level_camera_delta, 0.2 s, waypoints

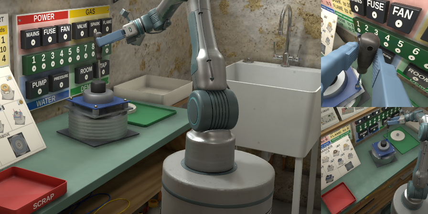R -221 319 1996, -91 39 -17, -9 21 97, 32. Base. Camera 632, 1 27 96, 100 -4 0

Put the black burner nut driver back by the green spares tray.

R504498486504499501469 B500500500
